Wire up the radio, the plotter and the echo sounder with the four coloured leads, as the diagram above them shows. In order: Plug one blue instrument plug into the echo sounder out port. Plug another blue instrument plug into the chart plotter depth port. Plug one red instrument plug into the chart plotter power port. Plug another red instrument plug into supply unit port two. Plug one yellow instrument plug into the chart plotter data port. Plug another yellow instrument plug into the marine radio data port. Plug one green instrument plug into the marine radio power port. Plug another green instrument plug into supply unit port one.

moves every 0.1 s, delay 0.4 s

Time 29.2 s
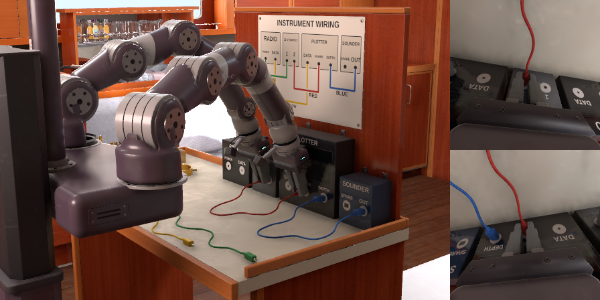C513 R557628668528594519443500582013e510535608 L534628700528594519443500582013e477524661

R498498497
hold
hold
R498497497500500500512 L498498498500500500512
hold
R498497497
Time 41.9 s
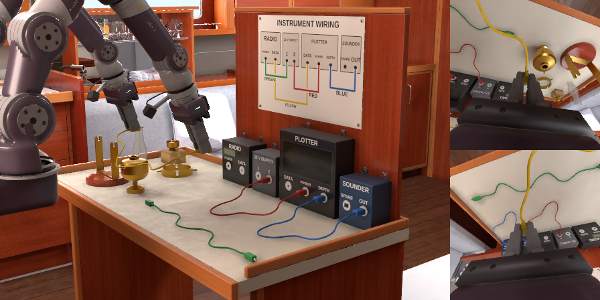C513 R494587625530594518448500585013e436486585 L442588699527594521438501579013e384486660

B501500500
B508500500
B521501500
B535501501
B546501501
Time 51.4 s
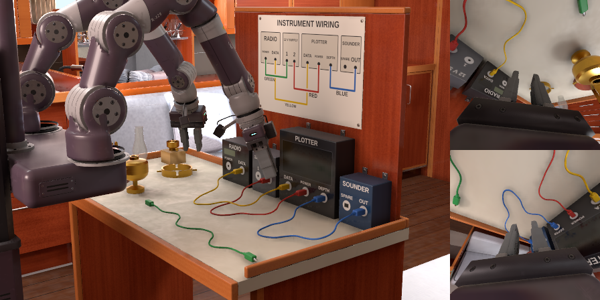C513 R533605629534594494520499598028e478497612 L481605707507594534402501519028e434499676

R486513441499527501500e508505481 L463513478500475501500e502502493
R486514446499525500500 L466515479499476500500e504503494
R488515454499522499500e503506490 L471517482499479500500e504506496
R492514469499515500500e507512489 L480515489500487500500e504505499
R495512484499508500500 L489512495500494500500
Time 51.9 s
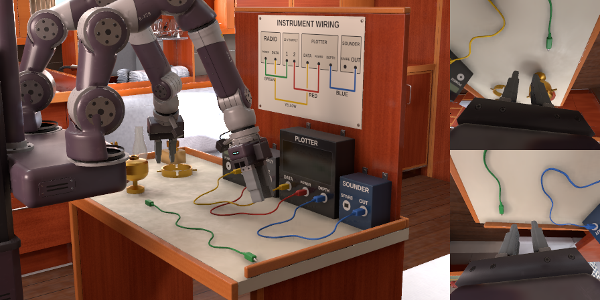C513 R526611597525594478566500575028e477497600 L461612695490594533405501470028e431498671

R497506494 L495507498
R498501499
hold
hold
hold
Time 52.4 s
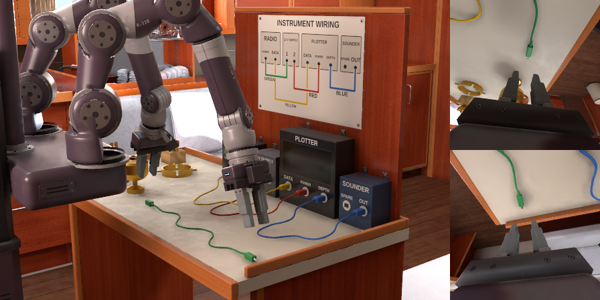C513 R521619580518594471584500554028e480502593 L450620688482594529416501446028e433501669

L499499500500499500500
R498503502 L501503498
R495511504 L503511495
R492520507 L504520491
R491528510 L506527489
R492529509500499500500 L505528490499499500500
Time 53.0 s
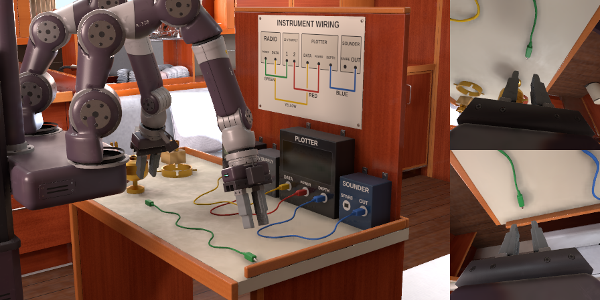C513 R521619580518594471584500554028e480503593 L450620688482594529416501445028e434502669

R494524504 L502524494
R497517502 L500518498500500500500
R498511501 L499512499
R499507500 L499508500
R498505500 L499505500
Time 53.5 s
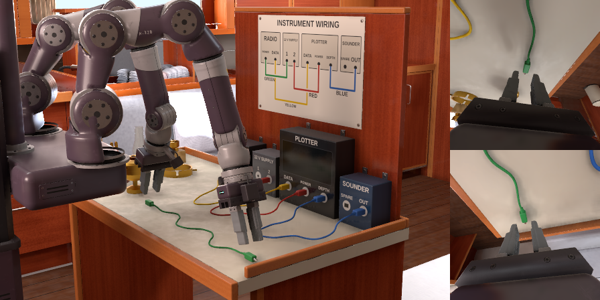C513 R518631583518594471584501554028e482513596 L453631684481594528417500444028e441511666

R499503500 L499503500
hold
hold
R499498500500500500472 L499499500500500499472
hold
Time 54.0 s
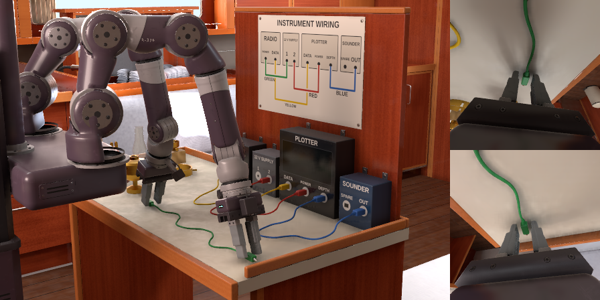C513 R518638584518594471584500554028e484519596 L453638683480594528417500444028e445517666

hold
hold
hold
hold
hold
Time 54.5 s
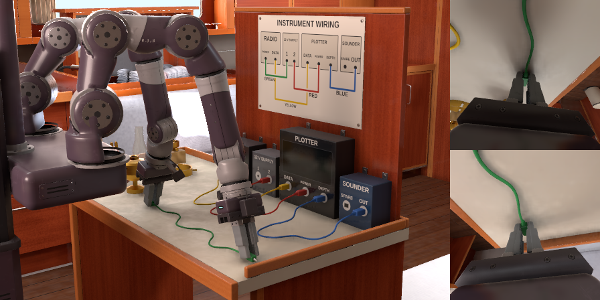C513 R518638584518594471584500554013e484519596 L454638683481594528417500444013e445518666

L498500501
R498499501
L498500501
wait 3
R499490500 L498491500
R499479501 L499479501
R499465507500497500500 L500465505500503500500
R500455515500493500500 L501456511500507501500
R501453528500487500500 L504454521500513500500
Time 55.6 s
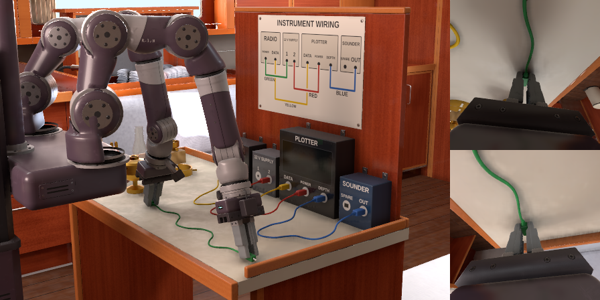C513 R518638584518594471584501554013e484519596 L453638684481594529417500444013e445518666

R502456540500480501500 L507457531500519500500
R503460548500476501500e486468516 L509460537501522501500e485485508
R504462552500474500500 L510461539501524501500
R504464553500474500500 L511463539500526500500
R502467553501473501500 L510467539500526499500
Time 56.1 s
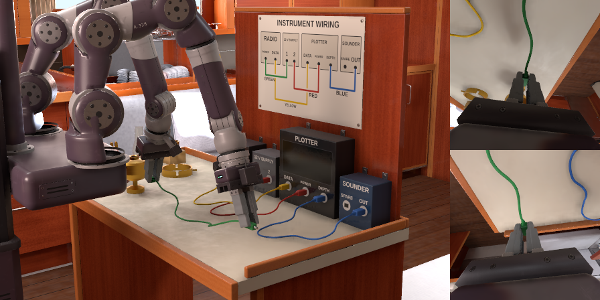C513 R518620591522594473577500563013e476503598 L455620688485594530411500454013e434502668

R502473555501472501500 L510473539501526500500
R503480558501471500500 L511480540501527500500
R504486560501471500500 L512486541501528500500
R503489560501470500500 L512488542501529500500
R502491560501470500500 L511490541500529500500
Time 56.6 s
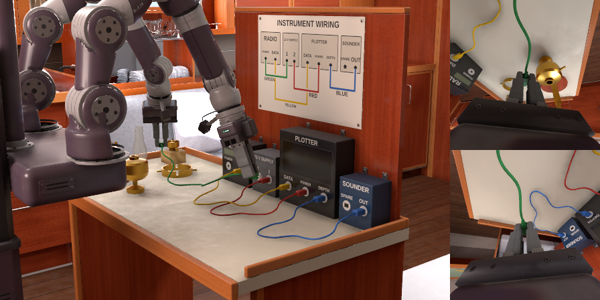C513 R521599618531594486540501592013e468489605 L461600709500594533400500498013e421490676

R501491560501470500500 L511490540500528499500
R500491560501470500500 L512491539501528499500
R500493560501472500500 L513493535501527500500
R498502558501478500500 L519502522500521500500
R495513556501484500500 L528512506500515500500
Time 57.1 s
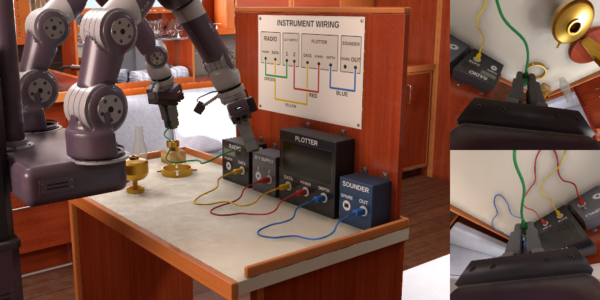C513 R523592650534594504487501599013e467489614 L467592731517594529413500549013e418488687

R492523553501491500500 L536522489501508500500
R490531550 L541529477501503499500
R490534544 L539533475
R493535537 L533534479
R498534524 L523534488
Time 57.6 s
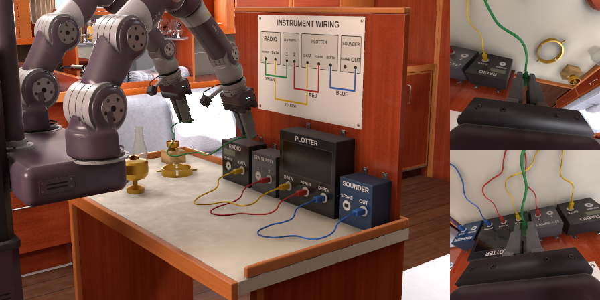C513 R523592682529594517446501584013e471497628 L478592746527594519440501580013e422494698

R502532513 L513532495
R503524506 L507524498
R502516502 L503515498
R500508499 L501506498
hold
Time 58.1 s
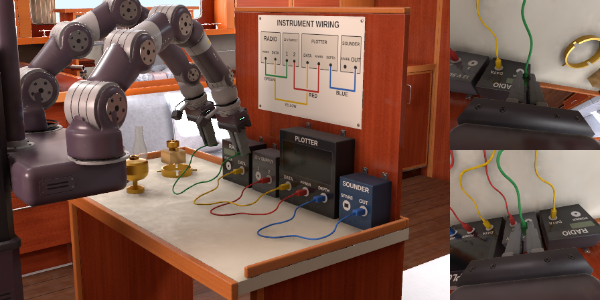C513 R520610703528594518443501582013e473516645 L496610737528594519442501582013e437508698

hold
R500499499 L499499499
hold
hold
L500499498
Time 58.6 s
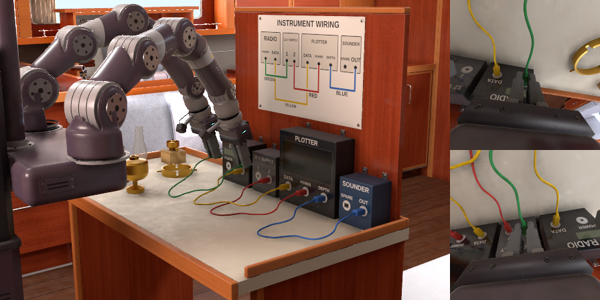C513 R521618705528594519443500582013e475522647 L498618737529594519443501582013e441514699

R500499498
hold
hold
hold
R501504500 L501503499
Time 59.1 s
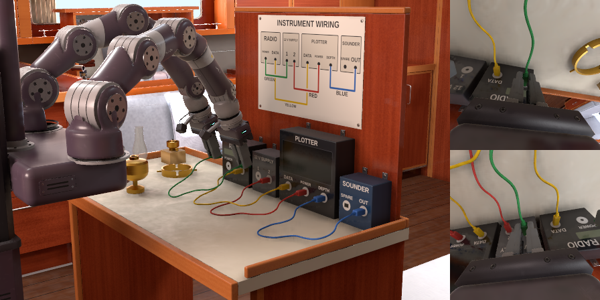C513 R522618705528594519443500582013e475522647 L498618737528594519443501582013e441514699

R502509500 L502509500
R503515501 L503515501
R504519502501500500500 L504518502
R505516503 L504516502
R505510503 L504510502501501500500
R505505503 L504505503
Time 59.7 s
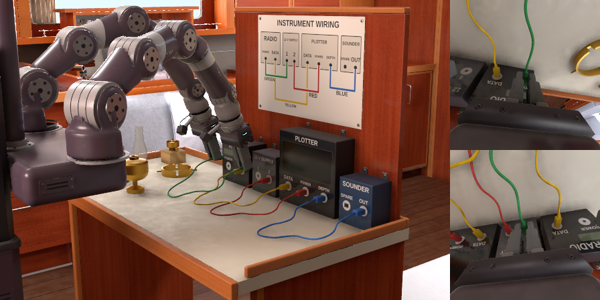C513 R522620705528594519443500582013e475524648 L499620737528594519443501582013e442516700

R505501503 L505501503
R506499503 L506499503
R506499504 L507498504
R506500503 L508499505
R507500504 L507501505
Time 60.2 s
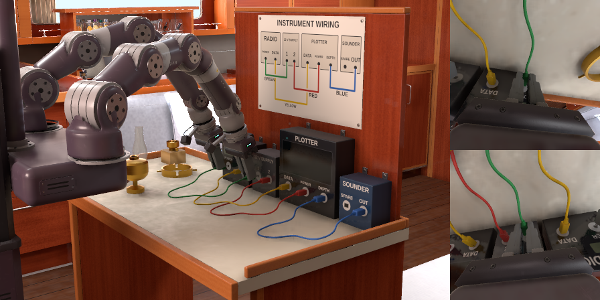C513 R525627707528594519443500582013e478532650 L502628739528594519443500582013e445523702

hold
hold
hold
hold
R508500505 L506500504
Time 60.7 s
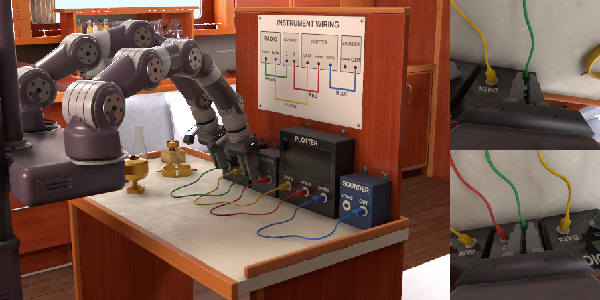C513 R527627709527594519443500582013e479535650 L504627740528594519443500582013e446525702

R511500507 L509500506501500499500
R513500508502500498500 L511500508
R514500509 L514500510501500498500
hold
hold
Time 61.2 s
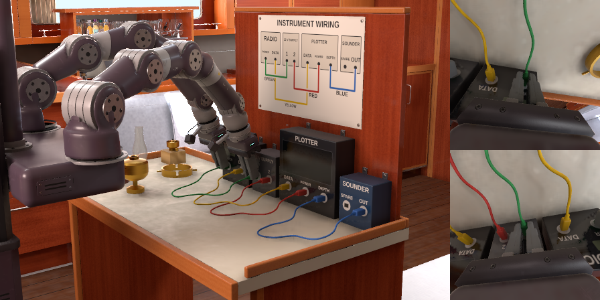C513 R527627709527595519443500582013e479536650 L504627740528594519443500582013e446526703

R510499507
R509499506 L513501509
R507499504 L512501509503500497500
R506499503
R505499503 L512501509502500497500
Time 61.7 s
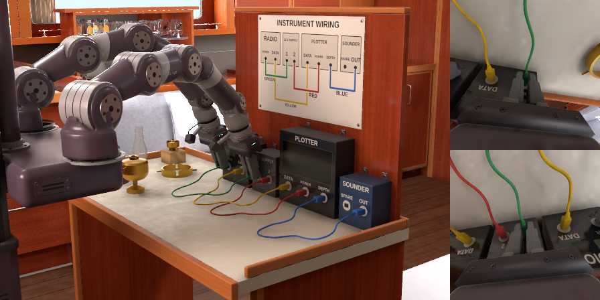C513 R528627709527594519443500582013e480539651 L504627740527595518443501582013e446528703

hold
hold
R506499504 L514501510
R507499504 L515501511
hold
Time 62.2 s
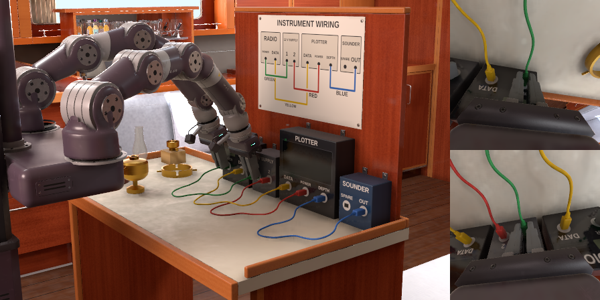C513 R528627709528594520443500582013e480537651 L504627740527594519443500582013e446527703

hold
R506499504 L512500508
R505499503 L509500506
R504499502 L505500503
R503499501 L501500500501500499500
R502499500 L498500498
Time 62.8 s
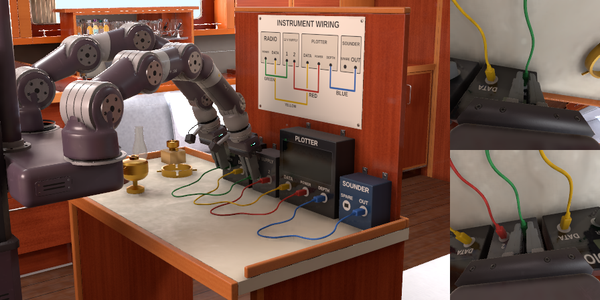C513 R528627709528594520443500582013e480538651 L504627740527595518443500582013e446527703

L495499496
R502499500500500500500 L495499496
hold
hold
hold
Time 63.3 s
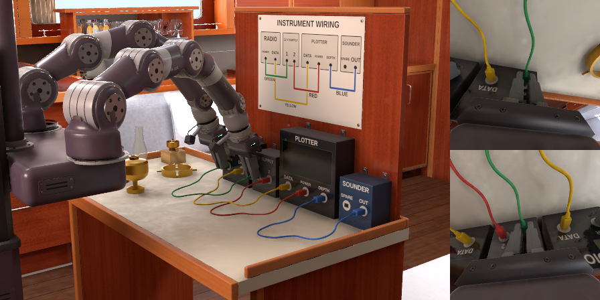C513 R528627709528594520443500582013e479535650 L504627740529594520443500582013e446525702

L496500497
L497500497
L498501498
L499502499
L502502501
L504502503
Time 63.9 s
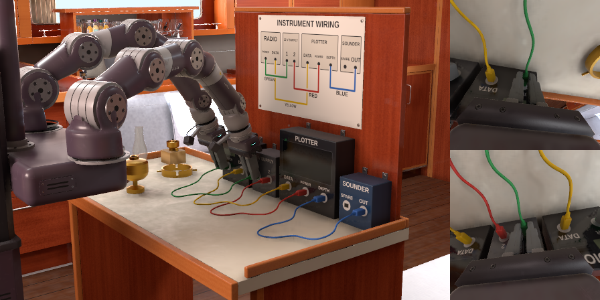C513 R528627710527594519443500582013e479535650 L504627740530593520443500582013e445524702

L505503504
L506503504
hold
hold
L502502502
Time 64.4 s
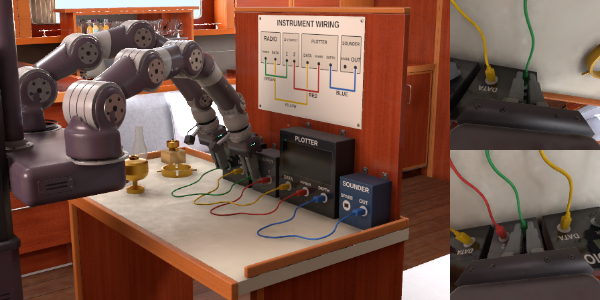C513 R528627709528594520443500582013e479536650 L504627740528594519443500582013e446525702

L500502500
L497502498
L495501496
L495501496
hold
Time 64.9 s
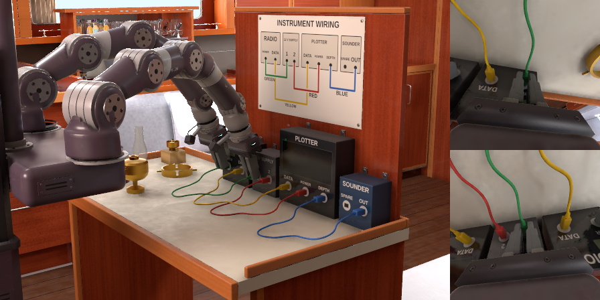C513 R528627709527594520443500582013e479536650 L504627740528594519443500582013e446525702

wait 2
L496501497
L497500498
L499500499
L501500501
L504500503
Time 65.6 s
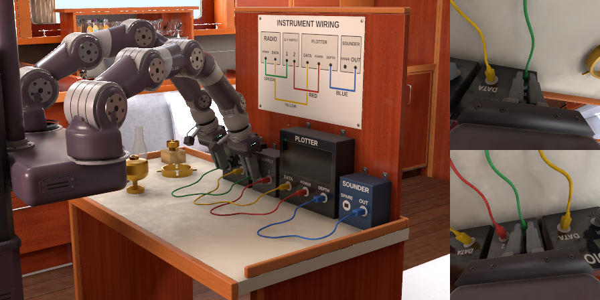C513 R528627709527594519443500582013e479535650 L504627740530593520443500582013e445524702

L505501504
L506501504
hold
hold
R504499502501501499500 L508501506
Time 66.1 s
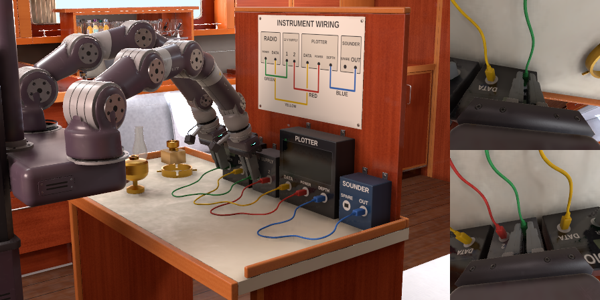C513 R528627709527594520443500582013e479536650 L504627740528594519443500582013e446525702

R506499504 L511501508
R509499506 L514501510502500498500
R512499508501500498500 L516501512502500497500
L517501512
R512499508
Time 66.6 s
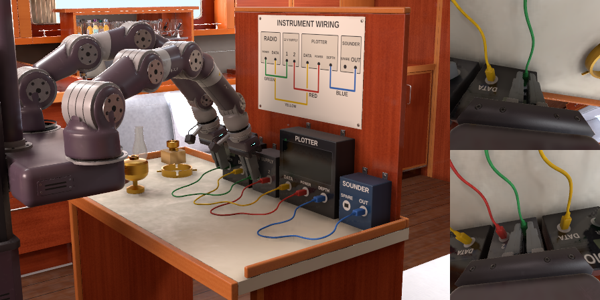C513 R528627709528594520443499582013e479537650 L504627740527594519443500582013e446526703

hold
hold
R511499507 L516501511
R509499506 L515501511
R508499505501500499500 L514501510
R507499504 L513501510
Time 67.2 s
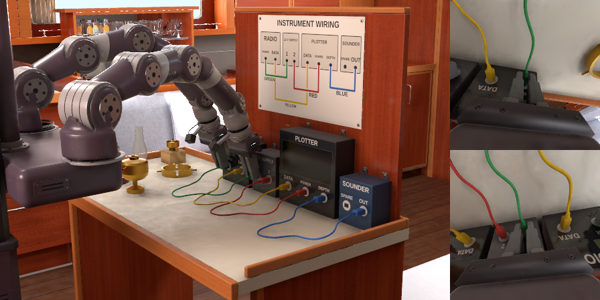C513 R528627709527594519443500582013e480539651 L504627740527595518443500582013e447528703

R507499504
hold
R507499504
hold
hold
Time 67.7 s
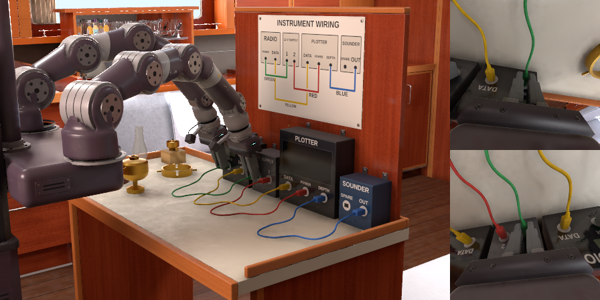C513 R528627709527594519443500582013e480538651 L504627740527595518443501582013e446527703

L515501510
R508499504 L515501511
L515501511503500496500
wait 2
R507499504 L512500509502500497500
R506499503 L509500506502500498500
R504499502 L505500503
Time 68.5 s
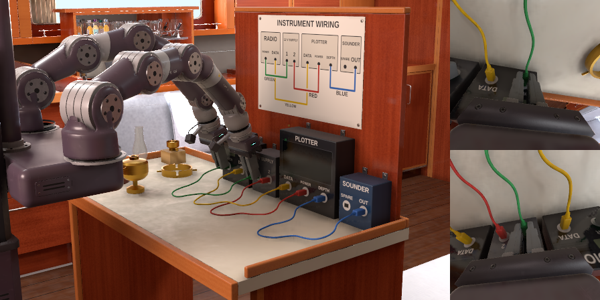C513 R528627709527594519443500582013e480538651 L504627740527594518443501582013e446527703

R503499501 L501500500
R502499500 L498500498501500499500
R502499500 L496500496500500500500
L495499496
R502499500
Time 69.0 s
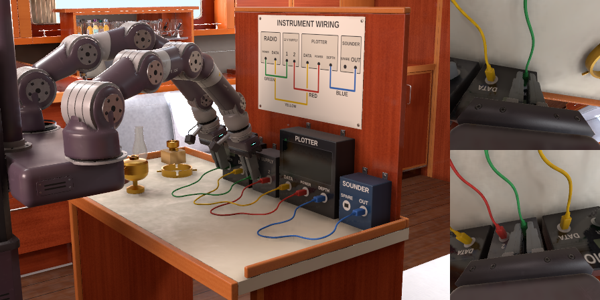C513 R528627710527594519443500582013e479537650 L504627740528594519443500582013e446526703

hold
hold
L496500497
L497501497
L497502498
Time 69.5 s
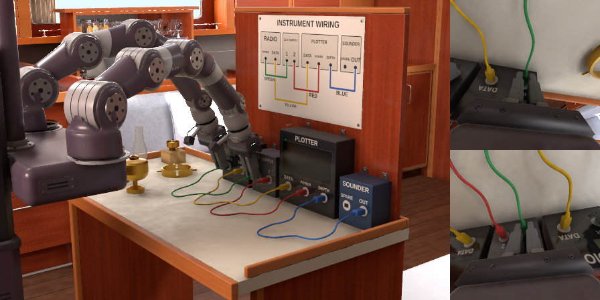C513 R528627710527594519443500582013e479535650 L504627740529593520443500582013e445524702

L498503499
L501504500
L503504502
L505504503
L505504504
hold
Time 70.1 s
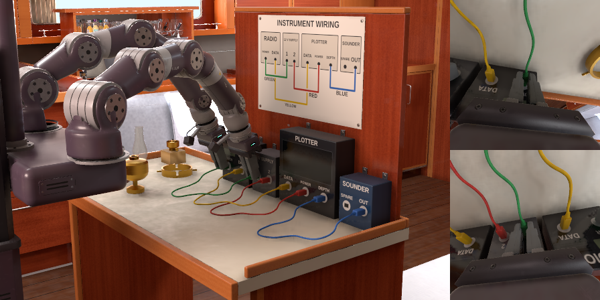C513 R528627710528594519443500582013e479535650 L504627740530593520443500582013e445524702

hold
R504499502 L508504506
R507499504 L511503508501500499500
R510499506501500499500 L514503510
R512499508 L516502512
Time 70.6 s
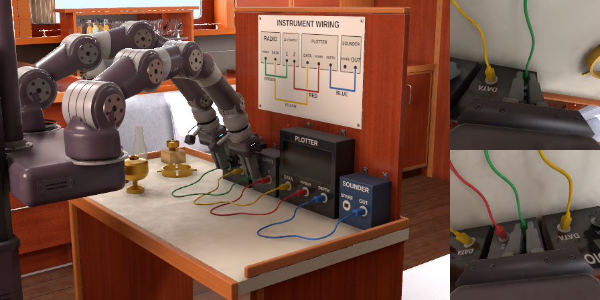C513 R528627710528594520443500582013e479536650 L504627740528594519443500582013e446526702

R513499508502500498500 L517502512502500497500
hold
hold
R511499507 L516502511
R509499506501500498500 L515502511
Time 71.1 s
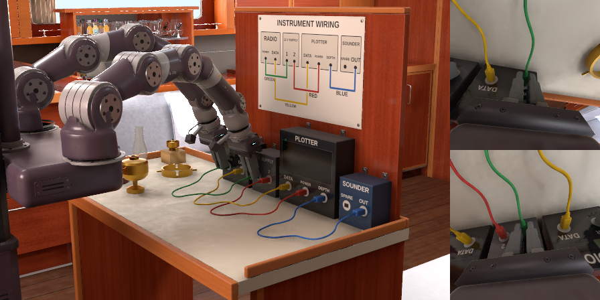C513 R528627709527594519443500582013e480539651 L504627740527595518443500582013e446528703

R508499505 L514502510
R507499504 L513502510
R506499504
R507499504501500499500
hold
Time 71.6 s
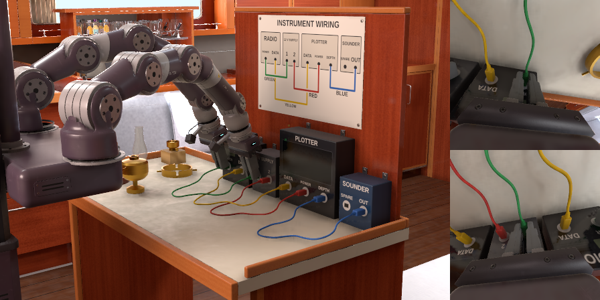C513 R528627709527594519443500582013e480539651 L504627740527595518443501582013e447528703

hold
R506499503 L511502508
R505499503 L508502506
R504499502 L504502503502500498500
R503499501 L501502500
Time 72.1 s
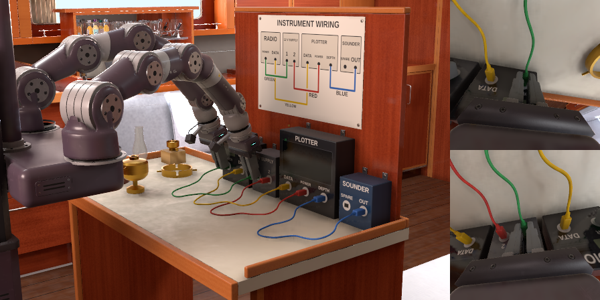C513 R528627709527594519443500582013e480538651 L504627740527595518443501582013e446527703

R502499500 L498502498
L496501497500500500500
R502499500 L496501496
hold
hold
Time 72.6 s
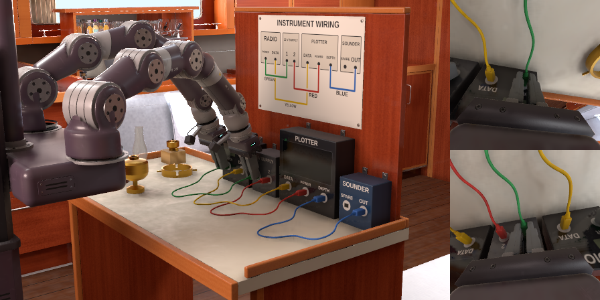C513 R528627710527594519443500582013e479536650 L504628740529594520443500582013e446525702

L496501497
hold
L496502499
L497502500
L499502502
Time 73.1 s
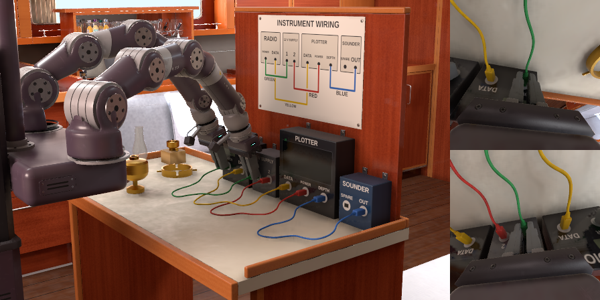C513 R528627710527594519443500582013e479535650 L504628740530593520443500582013e445524702

L502502503
L504502505
L505502506
hold
hold
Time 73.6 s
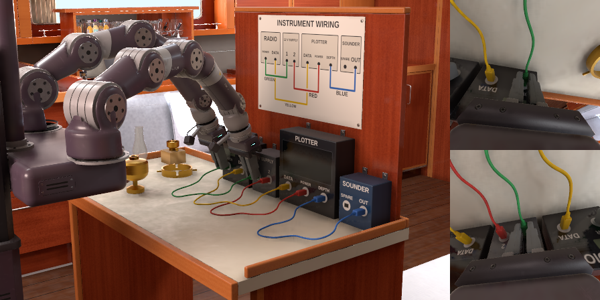C513 R528627709528594520443499582013e479535650 L504627740529594519444501583013e445525702

L502502504
L499502501
L497502499
L495501497
L494501497
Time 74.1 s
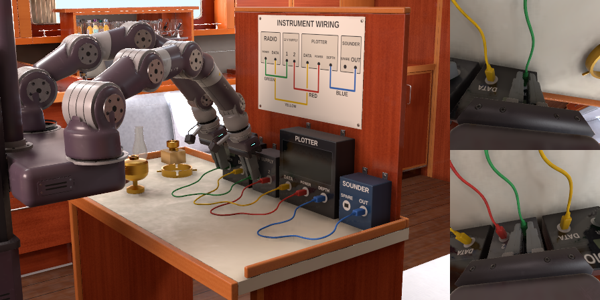C513 R528627709528594520443499582013e479536650 L504627740528594518443501582013e446526703

hold
hold
hold
L496501497
L497501497
